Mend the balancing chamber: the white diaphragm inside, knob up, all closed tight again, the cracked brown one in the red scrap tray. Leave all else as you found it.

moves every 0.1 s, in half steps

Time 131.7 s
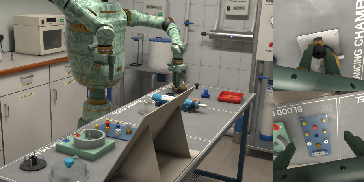C516 R467601645500600500540500592110e408505659 L566639795500600500438500579024e553553860

hold
hold
L500500500500498500500
L500500500500498500520
hold
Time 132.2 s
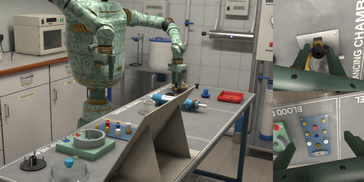C516 R467601645500600500540500592110e408505659 L566639795500600500438500578039e553553860

hold
L500498500
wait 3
L500494500500494500500
L499488502500484500500
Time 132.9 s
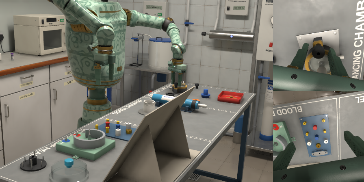C516 R467601645500600500540500592110e408505659 L566639795500600500437500578044e553553860

L499476502502468501500
L499466502502452501500
L508458509500428500500
L520458518500406500500
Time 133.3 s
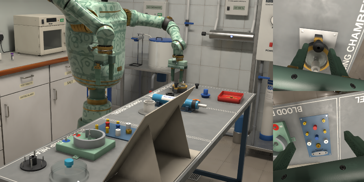C516 R467601645500600500540500592110e408505659 L566632796500600500414500551044e552552862

L532468532500396500500
L543482544502394501500
L550494550502394501500
L555498554501394498500
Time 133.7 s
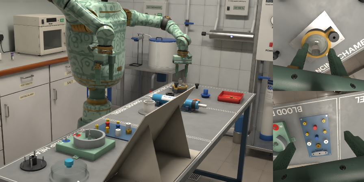C516 R467601645500600500540500592110e408505659 L575627804499600500403499477044e549552869

L555500556501394498500
L557500556502394499500
L555500556502392499500
L557500556502392499500
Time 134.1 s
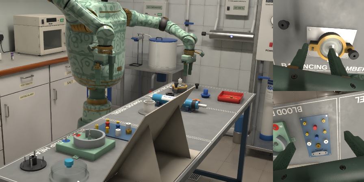C516 R467601645500600500540500592110e408505659 L585627814499600500439500421044e547554873

L557500556501394498500
L555500556501394498500
L549504552501394498500
L545512546502394499500
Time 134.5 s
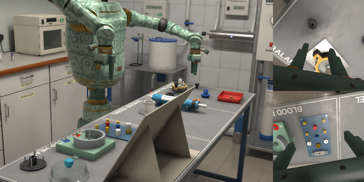C516 R467601645500600500540500592110e408505659 L597628827500600500521500402044e545556875

L537526536502394499500
L528540527501394498500e504520487
L518550518501398498500
L511552514501404498500
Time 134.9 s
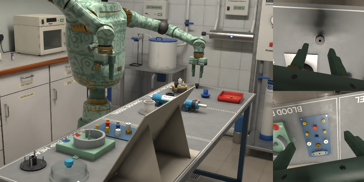C516 R467601645500600500540500592110e408505659 L604635834500600500583500444044e546560872

L505544506500428500500
L501528502500454500500
L500514500501478498500
hold
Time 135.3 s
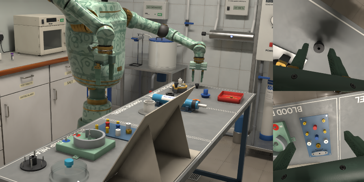C516 R467601645500600500540500592110e408505659 L604642835500600500598500480044e546564870

L500500500500500500500
hold
hold
L499510498
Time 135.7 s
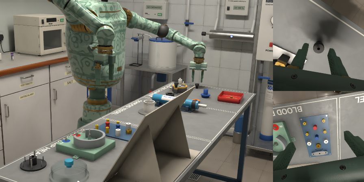C516 R467601645500600500540500592110e408505659 L604642834500600500598500480044e546565870

L499522498
L499530498
L501528498
L501516498
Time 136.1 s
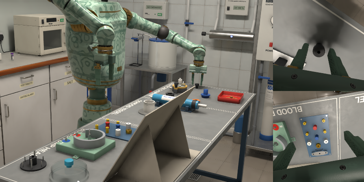C516 R467601645500600500540500592110e408505659 L604648834500600500598500480044e546567868

hold
hold
L500500500500500500468
hold
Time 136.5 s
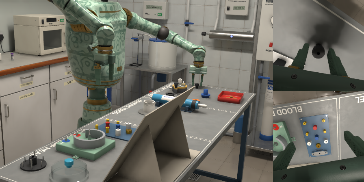C516 R467601645500600500540500592110e408505659 L605649834500600500598500480027e546568867

hold
hold
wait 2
L498474499500490500500
L496448499500476500500
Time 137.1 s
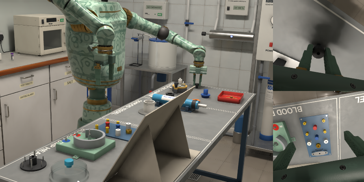C516 R467601645500600500540500592110e408505659 L604647834500600500598500482025e546567868

L489424495501460498500
L472418488500448500500
L443436473500442500500
L416464461501440502500
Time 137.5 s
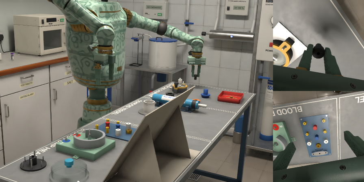C516 R467601645500600500540500592110e408505659 L599632831501600500599499516025e544561876

L405488456501444502500
L410500457499450502500
L436510469499462502500
L461514482499474502500
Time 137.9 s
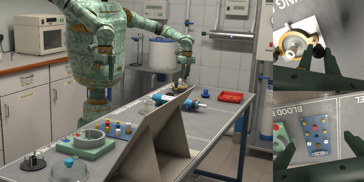C516 R467601645500600500540500592110e408505659 L583631823501600500588499547025e540562880

L483512493
hold
L498500499
hold
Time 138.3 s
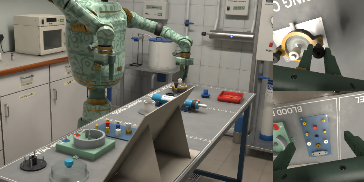C516 R467601645500600500540500592110e408505659 L580633821500600500584500554025e540563880

hold
L500502500
L500504500
L500508500
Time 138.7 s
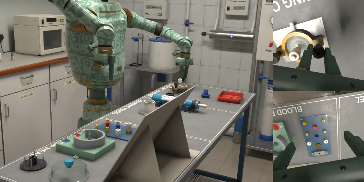C516 R467601645500600500540500592110e408505659 L580634821500600500584500554025e540563880

L499510502
L499510502
L500510500
L500512500
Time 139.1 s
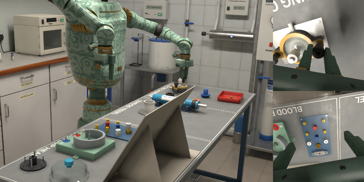C516 R467601645500600500540500592110e408505659 L580636822500600500584500554025e540564880

L498510499
L498510499
L500510500
L500510500
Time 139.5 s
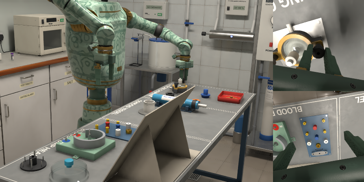C516 R467600645500600500540500592110e409505659 L580638822500600500584500554025e540565879

L498512499
L500500500
hold
hold
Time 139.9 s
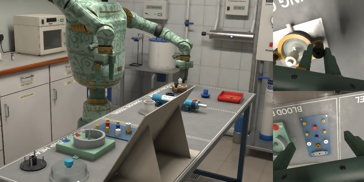C516 R467601645500600500540500592110e408505659 L580638822500600500584500554025e540565879

hold
hold
hold
L499500498498546499500
L499500498498592499500
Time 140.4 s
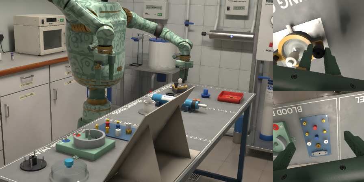C516 R467601645500600500540500592110e408505659 L580638822500600500590500544025e540565879

L499500498498614499500
L499500498499616502500
L499500498499618502500
L497500497498618501500
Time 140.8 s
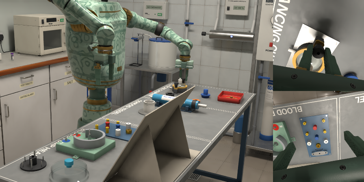C516 R467601645500600500540500592110e408505659 L580638822500600501593500464025e541562879

L496500499498616501500
L496500499499616502500
L496500499499618502500
L496500499499618502500e507482496
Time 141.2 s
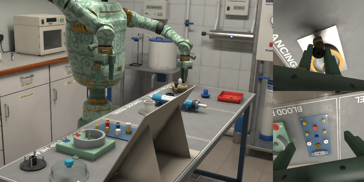C516 R467601645500600500540500592110e408505659 L580638822501600500536500407025e542560879

L496500499499616502500
L496500499499616502500
L496500499499618502500
L496500499499618502500
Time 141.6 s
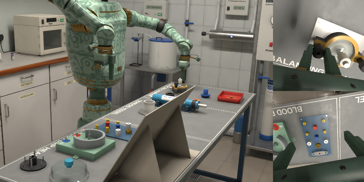C516 R467601645500600500540500592110e408505659 L580638821501600500464501407025e543557878

L496500501499616502500
L496502501499616502500
L496502501499616502500
L496502501501616502500
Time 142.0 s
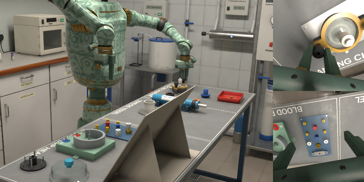C516 R467601645500600500540500592110e408505659 L580638821501600500407501465025e544554878

L496502501501616502500
L498502501499616502500e509482492
L498502501499616502500
L498502501501616502500
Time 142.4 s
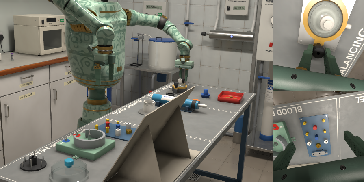C516 R467601645500600500540500592110e408505659 L580638821501600500416501555025e545551877

L498502501501616502500
L498502501501616502500
L498502501501616502500
L498502501501608502511
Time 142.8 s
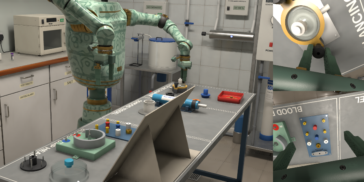C516 R467601645500600500540500592110e408505659 L580638821501600500474501597025e546549876

L498502501501570502500
L500500500500528500500
L500498500500504500500
L500498500500492500500
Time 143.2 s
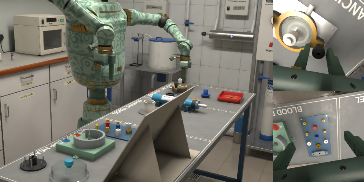C516 R467601645500600500540500592110e408505659 L580638821500600500516500599036e546548876

L500500500500452500500
L500500500500410500500
L500500500502388501500
L499500502502384501500
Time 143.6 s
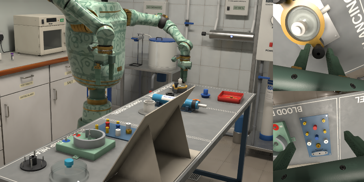C516 R467601645500600500540500592110e408505659 L580638821500600500464500593036e546550876

L500498500501384498500
L498498499501384498500
L498500499500384500500
L499500502500384500500e498506501
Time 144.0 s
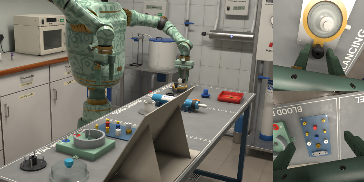C516 R467601645500600500540500592110e408505659 L580638821500600500411500545036e545553877

L499500502500384500500
L500498500501384498500
L500500500502384499500
L500500500502386501500
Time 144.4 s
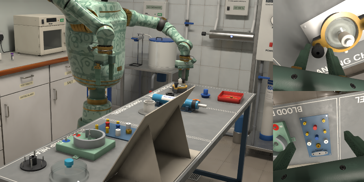C516 R467601645500600500540500592110e408505659 L580638821500600500411500454036e544555878

L500500500500386500500
L500498500501384498500
L498498499501384498500
L498500499500384500500
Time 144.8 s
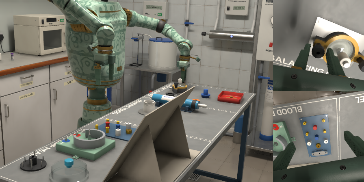C516 R467601645500600500540500592110e408505659 L580638821500600500464500407036e543558878

L500500500500384500500
L499500502502384501500e498508499
L500500500502384501500
L500500500500384500500
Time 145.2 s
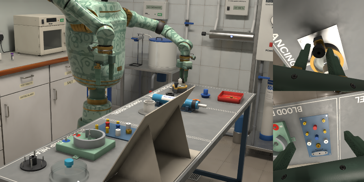C516 R467601645500600500540500592110e408504659 L580638822500600500546500411036e542560879

L500500500501384498500
L498500501501384498500
L498498499500384500500
L500498500500384500500
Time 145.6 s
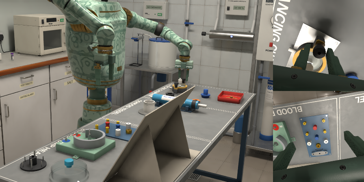C516 R467601645500600500540500592110e408505659 L580638821500600500597500475036e540563879

L500500500502384501500e498510499
L500500500500392500500
L500500500500430500500
hold
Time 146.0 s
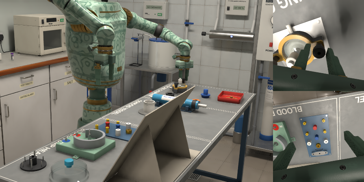C516 R467601645500600500540500592110e408505659 L580638821500600500585500553036e540565879

hold
hold
L500498500500500500476
hold
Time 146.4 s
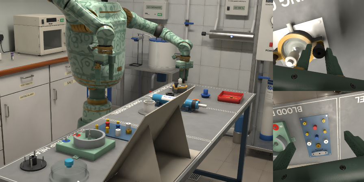C516 R467601645500600500540500592110e408505659 L580638821500600500584500554030e540565879

hold
hold
L498498499500526500500
L498498499500570500500
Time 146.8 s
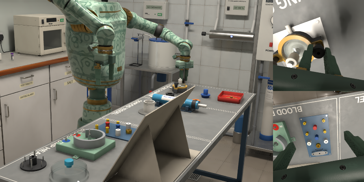C516 R467601645500600500540500592110e408505659 L580638822500600500590500543025e540565879

L498498499500602500500
L498498499499614502500
L498498499499616502500
L498500499499616502500
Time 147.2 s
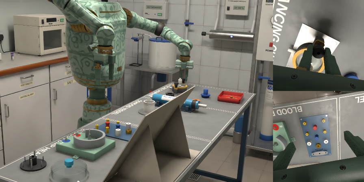C516 R467601645500600500540500592110e408505659 L580638821501600500593500464025e541563879

L498500499499616502500
L498500499499616502500
L498500499499616502500e507480498
L498500499499616502500
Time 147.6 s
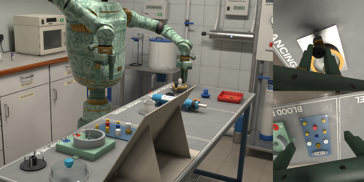C516 R467601645500600500540500592110e408505659 L580638822501600500536500407025e542560879

L498500499499616502500
L498500499499616502500
L498500499499616502500
L498500499500616500500
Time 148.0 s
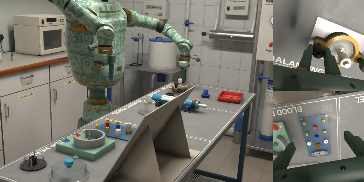C516 R467601645500600500540500592110e408505659 L580638822500600500455500411024e543557878

L498500499500616500500
L498500499499618502500
L498500499499616502500
L498500499499616502500
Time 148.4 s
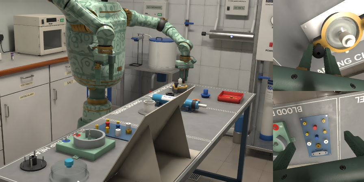C516 R467601645500600500540500592110e408505659 L580638822500600501403501474024e544555878

L498500499498616501500
L496500499498616501500e506484495
L496500499499616502500
L496500499499616502500
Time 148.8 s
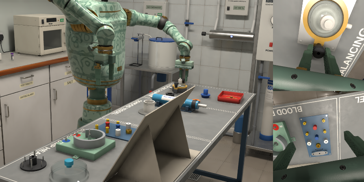C516 R467601645500600500540500592110e408505659 L580638822501600500416501555024e545552877

L496500499499616502500
L496500499499616502500
L496500499499616502500
L496500499499616502500
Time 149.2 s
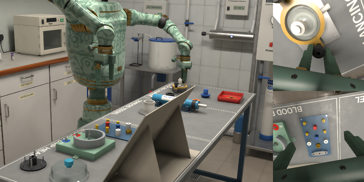C516 R467601645500600500540500592110e408505659 L580638821501600500474500597024e546550876

L496500501499592502511
L496500501501546502500
hold
L500498500500502500500
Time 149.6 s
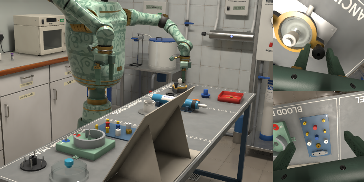C516 R467601645500600500540500592110e408505659 L579638821500600500516500599035e546549875

L500500500500476500500
L500500500500430500500
L500500500501396498500
L499498502501384498500
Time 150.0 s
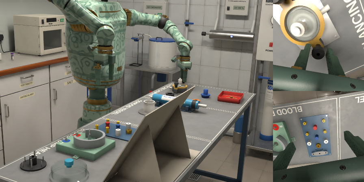C516 R467601645500600500540500592110e408505659 L580638821500600500464500593035e546550876

L500498500500384500500e497506503
L500500500500384500500
L500500500500384500500
L500500500500384500500
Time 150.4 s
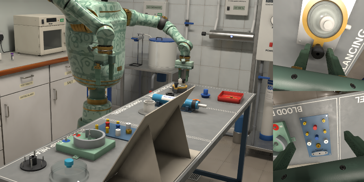C516 R467601645500600500540500592110e408504659 L580638821500600500411500545035e545552877

L500498500501384498500
L499498502502384499500
L498500499502386501500
L500500500500384500500
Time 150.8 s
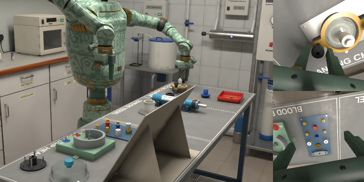C516 R467601645500600500540500592110e408505659 L580638821500600500407500464035e544555877

L500500500501384498500
L499500502501384498500e497506503
L498500499500384500500
L500498500500384500500
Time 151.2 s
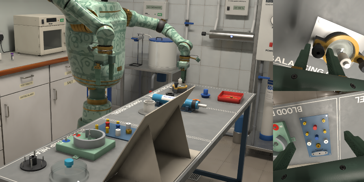C516 R467601645500600500540500592110e408505659 L580638821500600500475500403035e543557878

L500498500502384501500
L500500500502384501500
L498500499501386498500
L500500500501386498500
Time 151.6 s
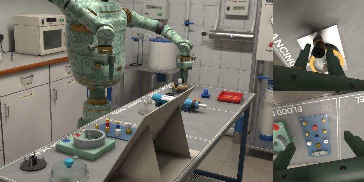C516 R467601645500600500540500592110e408505659 L580638821500600500555500416035e542560879

L500498500500384500500
L500500500500384500500
L498500499502384501500e498508501
L498500499502384501500
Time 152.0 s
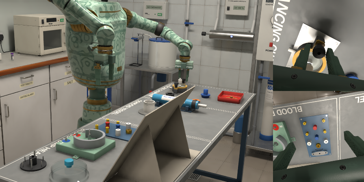C516 R467601645500600500540500592110e408505659 L580638821500600500599500485035e541563879

L500498500500384500500
L499500502501384498500
L499500502501410498500
L498500499500454500500
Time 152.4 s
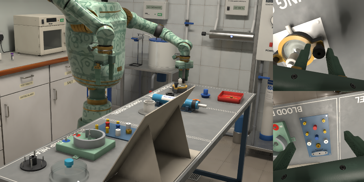C516 R467601645500600500540500592110e408505659 L580638821501600500585499553035e540565879

hold
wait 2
L500498500500500500476
hold
hold
